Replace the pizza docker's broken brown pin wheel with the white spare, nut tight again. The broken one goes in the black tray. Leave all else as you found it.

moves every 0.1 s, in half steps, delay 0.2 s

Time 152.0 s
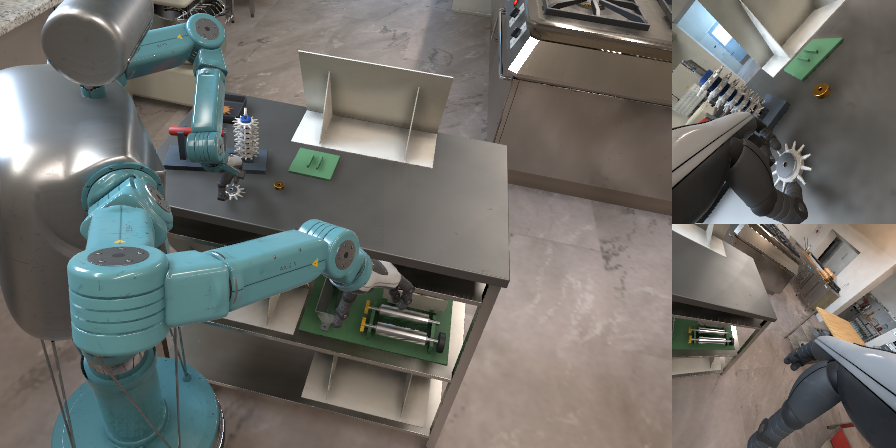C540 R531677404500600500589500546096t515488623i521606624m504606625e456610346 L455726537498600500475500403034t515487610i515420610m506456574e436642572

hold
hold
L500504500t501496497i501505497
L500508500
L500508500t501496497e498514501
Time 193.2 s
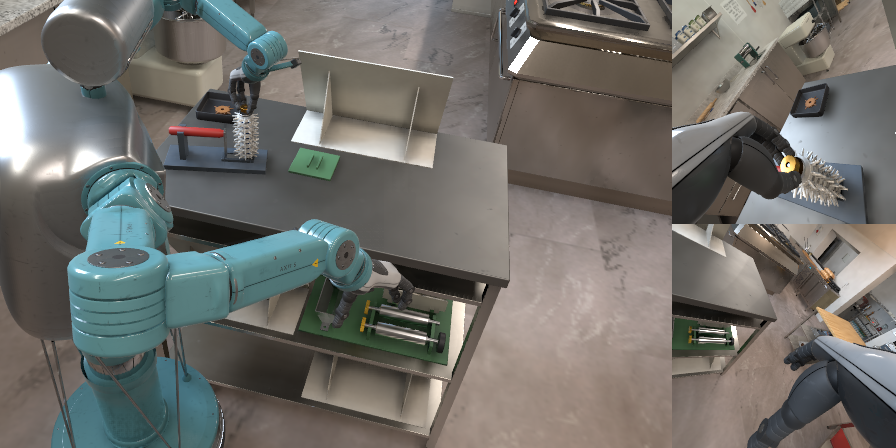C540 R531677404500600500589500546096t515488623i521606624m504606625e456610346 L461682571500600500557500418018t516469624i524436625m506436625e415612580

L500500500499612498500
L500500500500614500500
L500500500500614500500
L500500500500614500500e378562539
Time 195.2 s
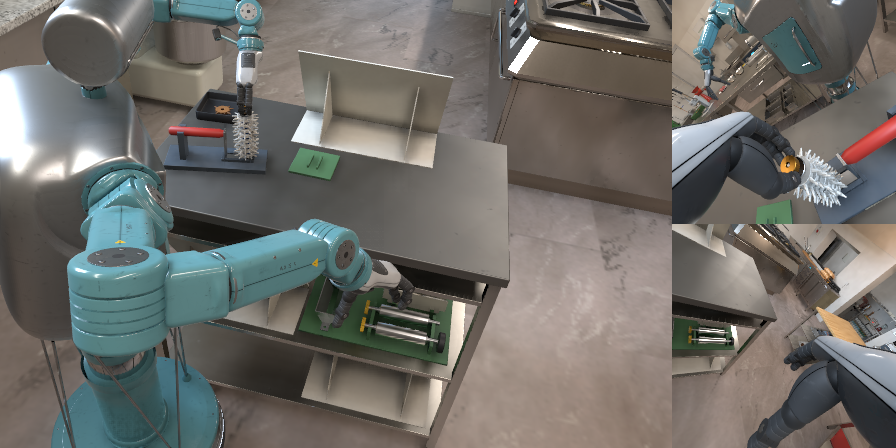C540 R531677404500600500589500546096t515488623i521606624m504606625e456610346 L461682571500600500510500600018t515469624i524436625m506437625e397632593

L500500500503614501500e580486469
L502500499504614500500e570482468
L500500500504614500500e554458466
L500500500503600501500e537456469
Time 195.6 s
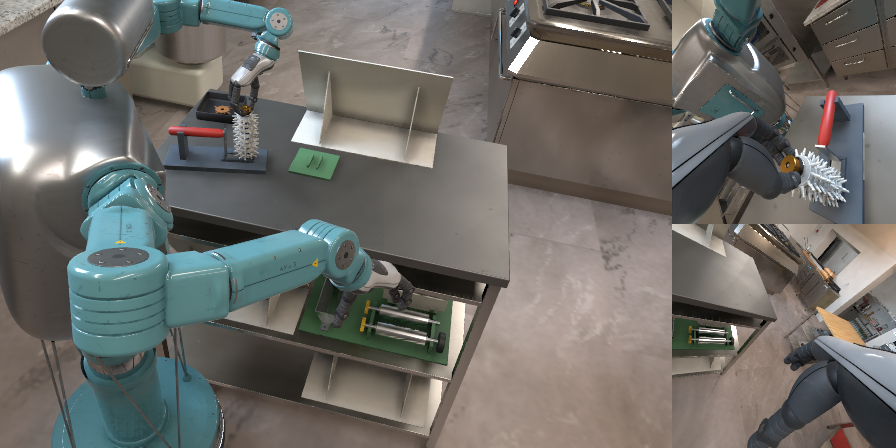C540 R531678404500600500589500546096t515488623i521606624m504606625e456610346 L461683571500600499580500560018t515469624i524436625m506436625e414629587

L498498501503560501500
hold
L499500503
hold
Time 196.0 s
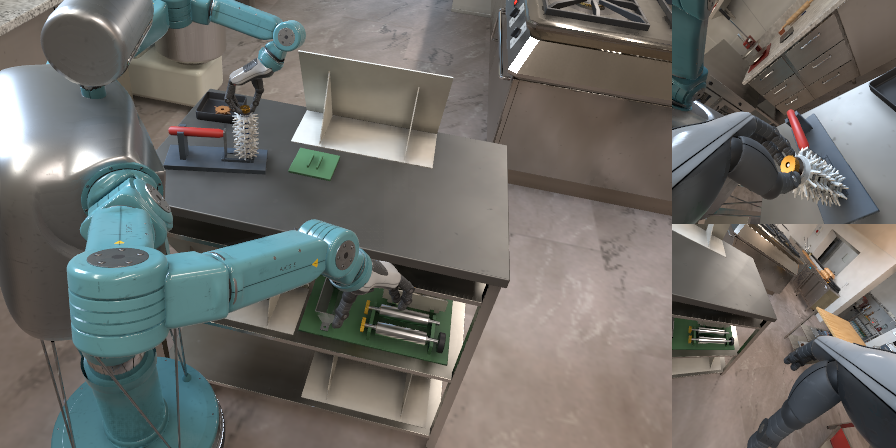C540 R531677404500600500589500546096t515488623i521606624m504606625e456610346 L461682571500600500598500518018t515469624i524436625m506436625e419624583

Lt500491498m500505499
Lt500495499i499502499m500502499
L500500500500498500500t500500499i500499500m500500499
L500500500500492500500t500501500m500499500
L500500500500486500500t500501500i500498500m500498500
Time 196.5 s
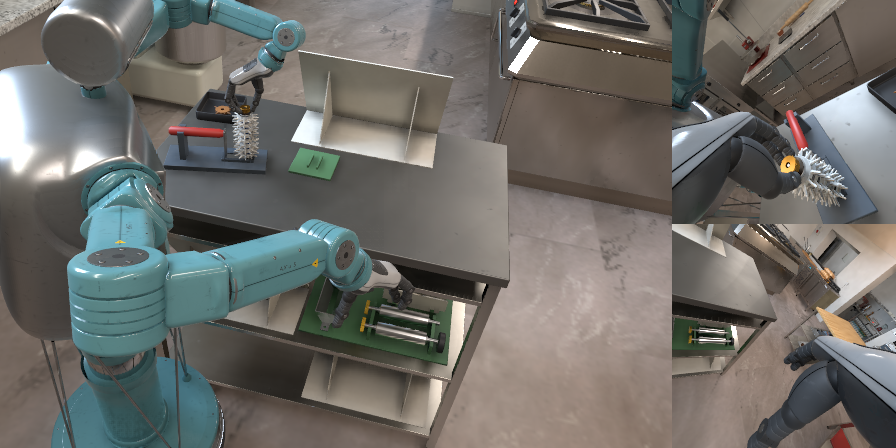C540 R531677404500600500589500546096t515488623i521606624m504606625e456610346 L461682571500600500598500518019t515470624i524436625m506436625e419624583

L500500500500456500500t500502500i500498500m500498500
L501500502500414500500t500503500i500496500m500497500e473506517
L499500503500388500500t500505500i500495500m500495500
L499500503500380500500i500497500e431506534
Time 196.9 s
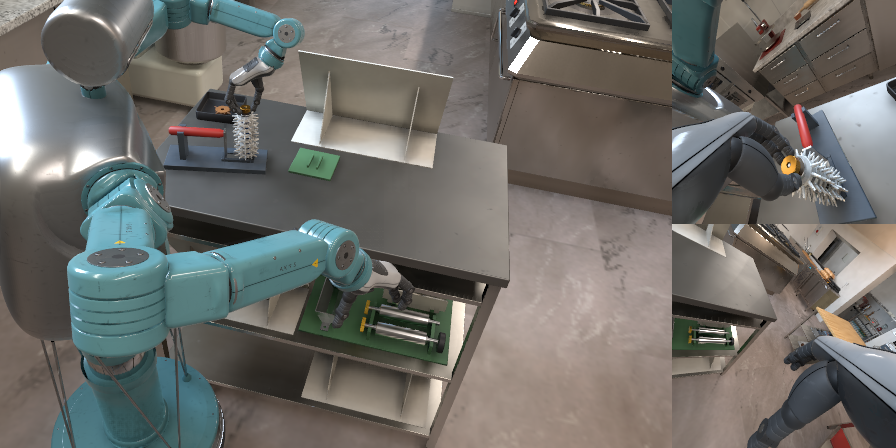C540 R531677404500600500589500546096t515488623i521606624m504606625e456610346 L461683571500600500587500550024t515472624i524433625m506433625e416625585

L498500501499380498500i500498500
L497498499499380498500e400502530
L497500499500378500500t501501500
L498500501500378500500e386506518
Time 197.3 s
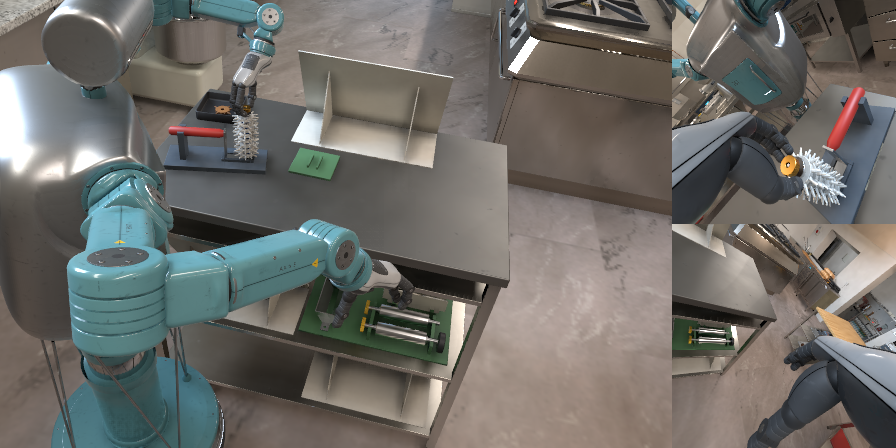C540 R531677404500600500589500546096t515488623i521606624m504606625e456610346 L461683571500600501518499598032t514476624i524429625m506429625e400626591

L500500500499382498500
L499498498499386498500
L499500498499394498500
L499500498501404497500
